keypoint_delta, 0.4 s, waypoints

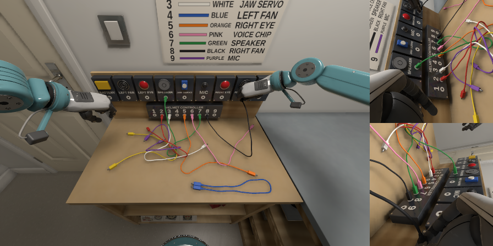R 251 328 470, 1 80 60, -100 0 2, 0, tips 17 37 124, 17 57 125, 6 36 72. L -267 296 313, -24 91 35, -81 1 -58, 11, tips 14 -29 124, 15 -65 125, 6 -43 74. Base. Head 0 46. Camera 493, 0 72 70, 100 0 0

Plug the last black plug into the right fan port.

R496500497505500499505500501t502527487i505473486m500500500 L500500501t500501500i500500500m500500499 B500500500 E501500
